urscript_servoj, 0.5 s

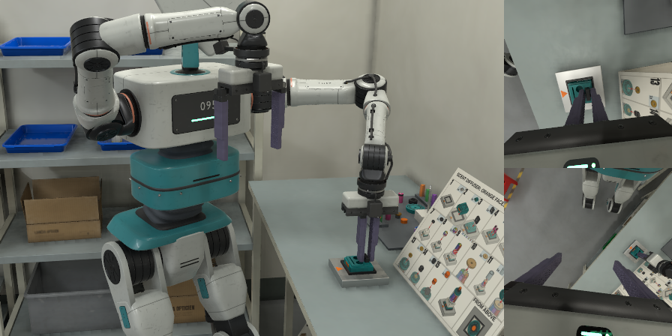R joints 133 22 -104 85 -51 98 -120, 431 -93 1166, 0 0 -100, 0 100 0, 128. L joints 97 48 -114 99 91 -70 20, 467 255 833, 0 0 -100, 51 86 0, 15. Torso joints 351. Base. Camera 1350 -830 1514, -74 60 -31, 62 78 1
servoj([2.3173, 0.3883, -1.8138, 1.4751, -0.8965, 1.7047, -2.0949]) # right
rq_move(0) # right
servoj([1.6879, 0.8374, -1.9978, 1.7345, 1.5952, -1.2200, 0.3410]) # left
rq_move(225) # left
set_torso([0.351])
set_base([0.000, 0.000, 0.0000])

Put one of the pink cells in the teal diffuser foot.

servoj([2.3194, 0.3863, -1.8126, 1.4720, -0.8950, 1.7075, -2.0950]) # right
servoj([1.7838, 0.8713, -2.0007, 1.7732, 1.6546, -1.2796, 0.3172]) # left
set_torso([0.350])
set_base([0.000, 0.000, 0.0002])
